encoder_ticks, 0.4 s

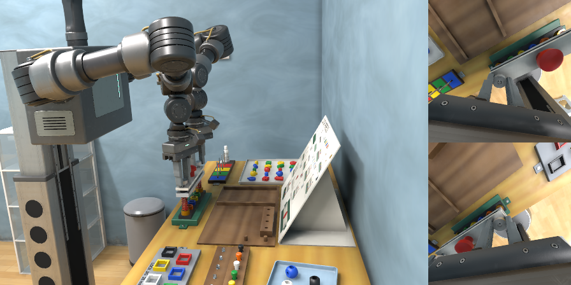R joints 103 12 -113 127 -67 -2 45, 383 -107 131, 0 0 -100, -38 -92 0, 27. L joints 104 8 -114 125 -64 -1 -18, 384 83 132, 0 0 -100, -67 -74 0, 27. Torso joints 722. Base. Camera 688 -1191 502, -18 96 -23, 98 17 -6
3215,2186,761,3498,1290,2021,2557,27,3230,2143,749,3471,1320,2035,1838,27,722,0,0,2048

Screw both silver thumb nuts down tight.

3207,2192,774,3500,1281,2020,3201,0,3250,2139,728,3471,1348,2045,1195,0,719,0,0,2048
